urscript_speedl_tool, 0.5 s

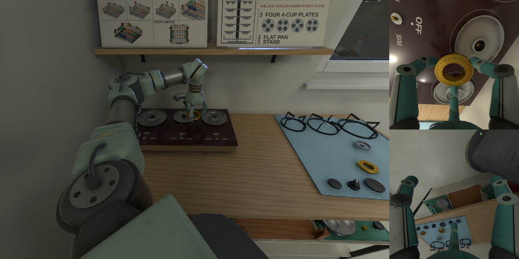R 451 255 -128, 0 100 0, -64 0 77, 142, tips 0 -82 147, 71 41 147, -71 41 147. L -6 428 629, -6 99 12, -72 -13 68, 71, tips 0 43 147, 38 -22 146, -38 -22 146. Base. Head 50 40. Camera 559, 0 65 76, 100 0 0

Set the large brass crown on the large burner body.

speedl(in_tool([0.000, 0.001, 0.000, 0.00, 0.00, 0.00]), a=5) # right
rq_move(0) # right
set_thumb([0.000, 0.000, 0.000]) # right
set_index([0.000, 0.000, 0.000]) # right
set_middle([0.000, 0.000, 0.000]) # right
speedl(in_tool([0.093, 0.208, 0.030, 0.00, 0.00, 0.00]), a=5) # left
rq_move(153) # left
set_thumb([0.000, 0.000, 0.000]) # left
set_index([0.000, 0.000, 0.000]) # left
set_middle([0.002, -0.002, 0.002]) # left
set_base([0.000, 0.000, 0.000])
set_head([0.00, 0.00])
